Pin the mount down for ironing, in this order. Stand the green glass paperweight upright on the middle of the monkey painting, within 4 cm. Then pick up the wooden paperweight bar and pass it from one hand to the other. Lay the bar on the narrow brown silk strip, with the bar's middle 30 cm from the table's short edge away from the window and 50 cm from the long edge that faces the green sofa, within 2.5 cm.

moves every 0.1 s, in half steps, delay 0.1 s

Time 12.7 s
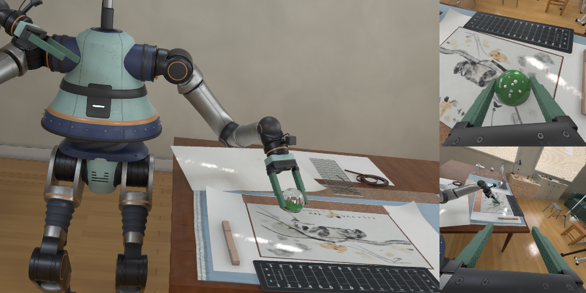C518 R414564597589538475482478404080e328605615 L576647593537572442417499445068e527631690

L597506493501482499500
L592514493499484499500e514484459
L575532493499488499500
L555544494499492499500
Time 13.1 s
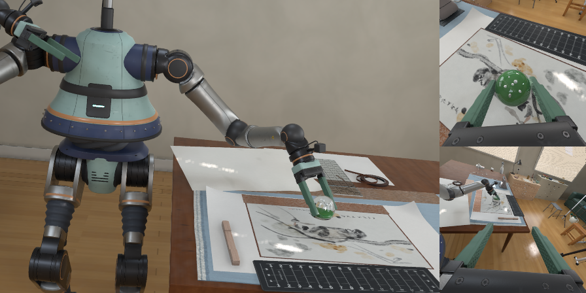C518 R414564597589538475482478404080e328605615 L597650591545572447424499435068e532626682

L535544498
L518532498
L507516498501500499500
hold
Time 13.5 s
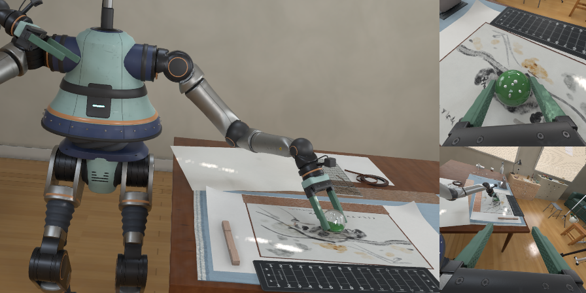C518 R414564597589538475482478404080e328605615 L604659591546572448426499433068e532626678

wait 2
L499498501
hold
L500502500
L500506500
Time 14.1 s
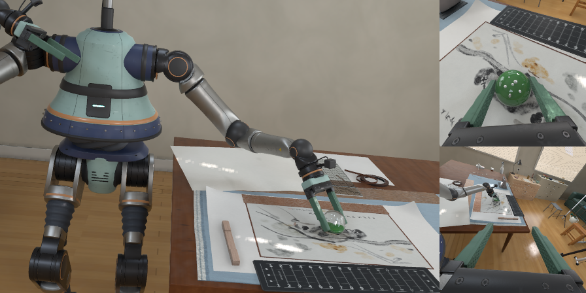C518 R414564597589538475482478404080e328605615 L604659591547572448426500433068e532626677

L499510499
L499510501
L499508501
L500498500500500500500
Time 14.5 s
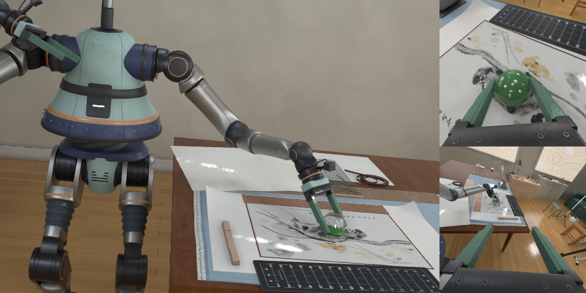C518 R414564597589538475482478404080e328605615 L604661591547572448426500433068e532626677

L499498501
hold
L500498500
hold
hold
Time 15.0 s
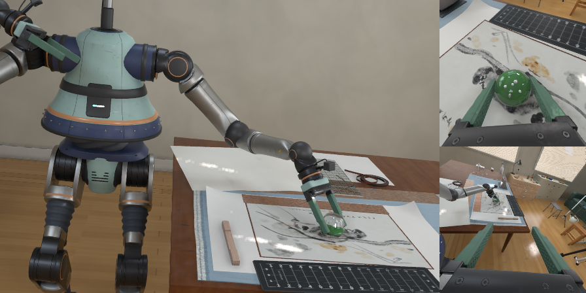C518 R414564597589538475482478404080e328605615 L604661591547572448426500433068e532626677

L500498500500500500511
L500500500
hold
hold
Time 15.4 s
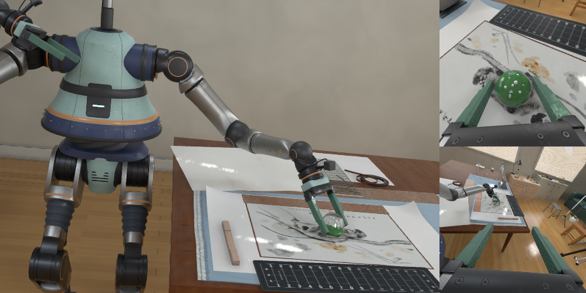C518 R414564597589538475482478404080e328605615 L604660591547572448426500433079e532626677

hold
R507510498501502501500 L496488504
R518528498504506501493 L492468509
R534550499506510503500 L485442513
R547570497509514505495 L472422518
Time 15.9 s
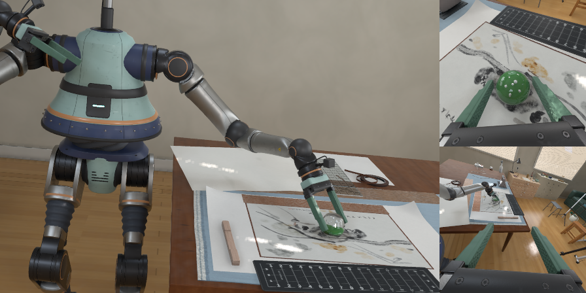C518 R416567597588539473480480404074e328606616 L604657591547572448426500433079e532626679

R555584497511516505500 L448426509501506501500
R556590495513516507495 L418454491501514501500
R559592495513516507500 L397478478503518503500e487516507
R559592495512518508495 L389494472503520503500e483520501
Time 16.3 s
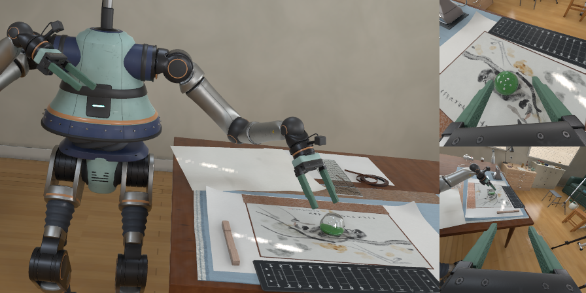C518 R427584596583544467470486406064e333613617 L592643593544572446423500436079e533625684

R558590497510518507500 L390502468503520503500e484516496
R558592497511518505495 L389504467503520503500e486514492
R558592494513518507500 L387502468503520503500e487512488
R559592495513518507496 L387502468503520503500e487512485
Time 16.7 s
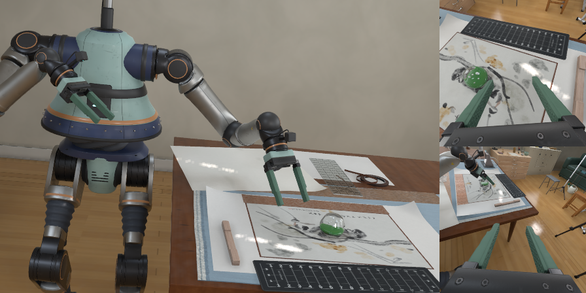C518 R440604595576551461459493409054e342622620 L569643586535574442415500448079e530629683

R558590497512518508500 L387502468501522501500e487512479
R552582497510516507500 L390500468501522501500e486510474
R544568497509514505500 L392502469503520503500e485510469
R530548498506510503500 L399500471503518503500e485508467
